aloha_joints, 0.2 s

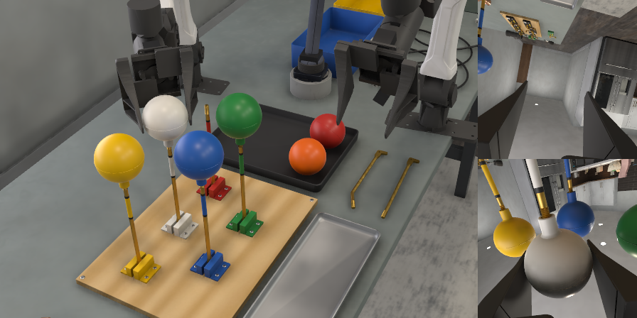R joints 19 12 108 -30 74 0, 569 -75 251, 82 57 0, -57 82 1, 75. L joints 9 -6 101 19 91 1, 501 233 269, 91 -13 -40, 14 99 -1, 75. Camera 1339 393 842, -73 -32 -60, -37 93 -4
[0.154, -0.113, 1.767, 0.325, 1.582, 0.018, 1.00, 0.333, 0.208, 1.878, -0.515, 1.296, 0.006, 1.00]

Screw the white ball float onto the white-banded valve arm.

[0.154, -0.113, 1.767, 0.325, 1.582, 0.018, 1.00, 0.340, 0.248, 1.826, -0.502, 1.307, 0.006, 1.00]
